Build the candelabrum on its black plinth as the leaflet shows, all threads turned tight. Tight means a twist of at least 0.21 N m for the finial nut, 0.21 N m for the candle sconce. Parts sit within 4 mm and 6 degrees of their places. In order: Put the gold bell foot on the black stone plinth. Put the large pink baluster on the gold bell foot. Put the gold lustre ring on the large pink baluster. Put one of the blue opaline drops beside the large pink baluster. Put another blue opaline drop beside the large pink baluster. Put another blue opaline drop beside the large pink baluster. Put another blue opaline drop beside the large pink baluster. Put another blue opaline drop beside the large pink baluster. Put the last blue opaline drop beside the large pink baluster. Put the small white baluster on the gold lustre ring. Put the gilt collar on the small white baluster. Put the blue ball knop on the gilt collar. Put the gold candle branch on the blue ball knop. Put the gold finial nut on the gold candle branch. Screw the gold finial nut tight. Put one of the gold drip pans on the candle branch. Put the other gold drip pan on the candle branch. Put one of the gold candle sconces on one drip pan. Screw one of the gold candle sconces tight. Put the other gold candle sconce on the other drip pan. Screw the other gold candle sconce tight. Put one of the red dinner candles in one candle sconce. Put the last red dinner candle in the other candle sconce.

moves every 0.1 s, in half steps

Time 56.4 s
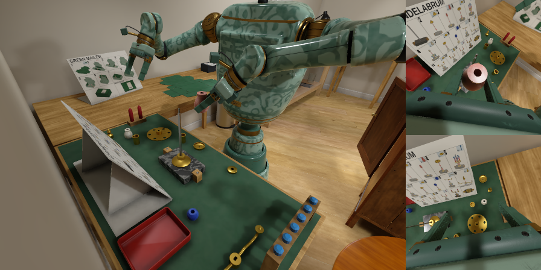C534 R429563452463586465430499572110e445551534 L499567393431570519528501596047e598509350

hold
L500498502
hold
hold
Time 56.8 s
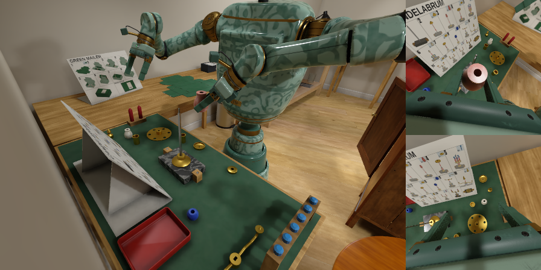C534 R429563452463586465430499572110e445550534 L498567393431570519528501596047e598509350

hold
hold
hold
L502498500
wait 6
L476496509
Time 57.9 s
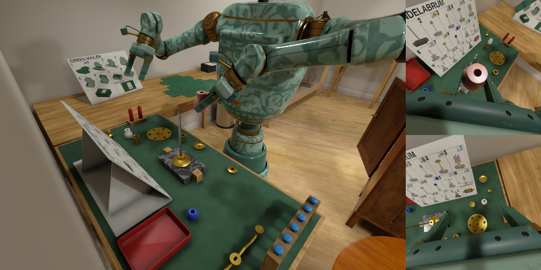C534 R429563452463586465430499572110e445550534 L499567393431570519528501596047e598509350

L451496516
L431498521
L425498522
L443498519
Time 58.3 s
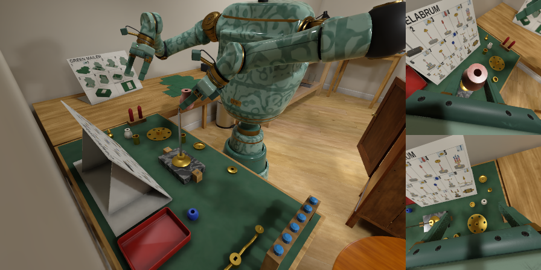C534 R429563452463586465430499572110e445550534 L484567398431570520528500596047e582508351

L467502512
L486512505
L496518502
L500510500
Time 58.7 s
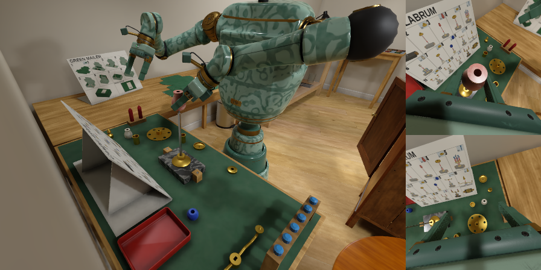C534 R429563452463586465430499572110e445550534 L480569399431570519528501596047e577510352

L502502500
hold
hold
L502522500
L500548500
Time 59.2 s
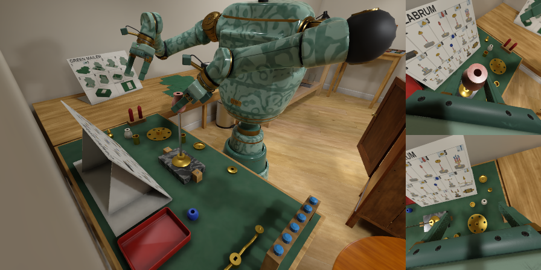C534 R429563452463586465430499572110e445550534 L480572399431570519528501596047e577512352

L500566500
L502578502
L502582502
L502582502
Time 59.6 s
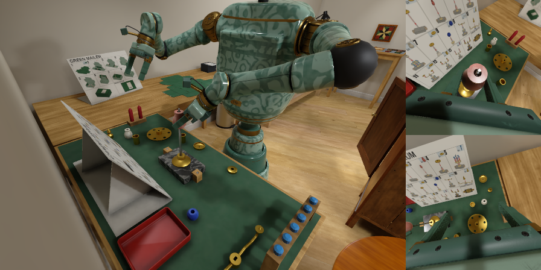C534 R429563452463586465430499572110e445550534 L479589399431570519528500596047e575525353

L502584502
L502584500
L502580502
L502576502
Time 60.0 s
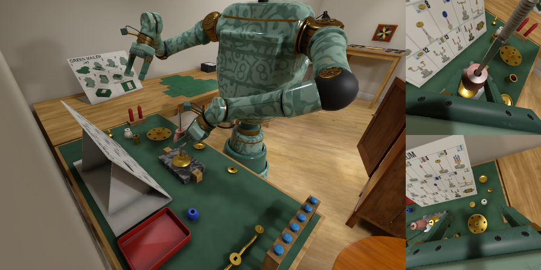C534 R429563452463586465430499572110e445550534 L479606399431570520528500596047e574539355

L502560502
L502540502
L500522502
L500510500500500502521
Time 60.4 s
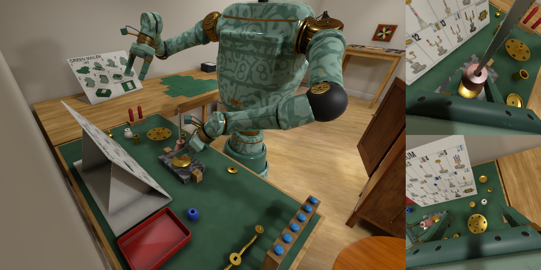C534 R429563452463586465430499572110e445550534 L480618399431570519527500596047e574546358

hold
hold
hold
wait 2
L518478495
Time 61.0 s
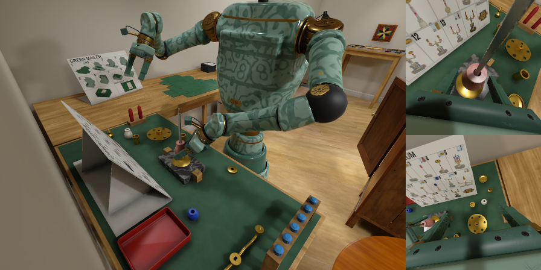C534 R429563452463586465430499572110e445550534 L480619399431569520528500596068e574547358

L537456488500498498470
L559452475500488494500e557472475
L574458460497476488500e571476477
L584468450497466482500
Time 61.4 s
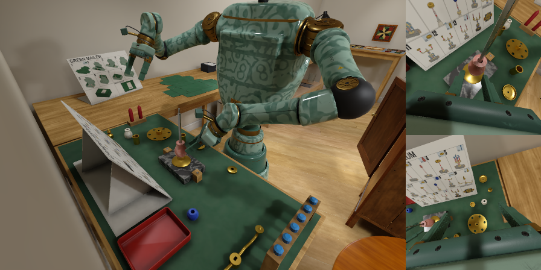C534 R429563452463586465430499572110e445551534 L492609394432573512518500598038e586541353

L587474444499460478500
L591476442501458478500
R502502502500500500460 L595478439503456478500
R510524506498496502460 L595478441503456476500
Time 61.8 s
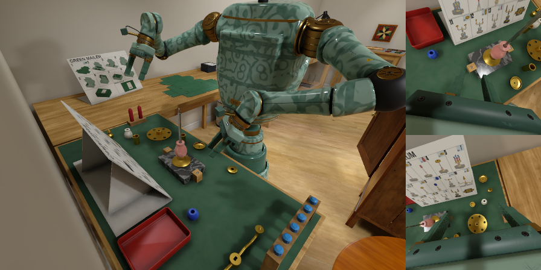C534 R430563452464586465430500572106e445551534 L512604380444582493487499599038e602534350

R519550511496494504460 L595478443505456476500
R525572519492492506480 L595476443507456478500
R531586523490490508500e561554563 L595476445509456478500
R533592522492490508500e569550567 L595476445511456477500
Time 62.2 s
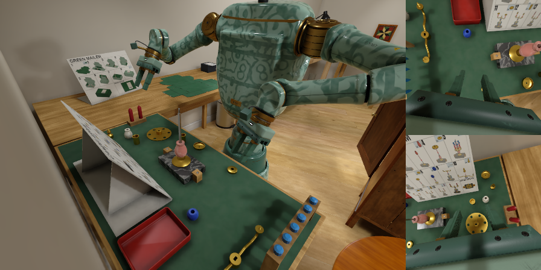C534 R435578455463583458425500567055e455560545 L533599368462591482455499589038e618527352

R533594522492488508500e573538567 L595478445513456479500
R533596522490488508500 L597476445513456481500
R535594524490490508500 L596476449515456481500
R533592524490490508500 L594476449517456483500
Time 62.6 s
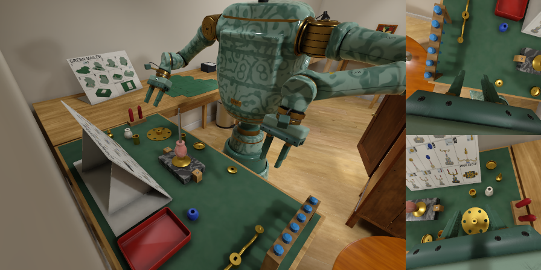C534 R442599460462577449420500560055e471567559 L554593356481597483428498569038e634522358

R533594522490488508500e568512545 L594476449517456483500
R533586520490490506500e562512533 L594474449519456485500
R529574519492492504500e551510524 L590474452519456487500
R519552513494494504500 L578478458518462491500
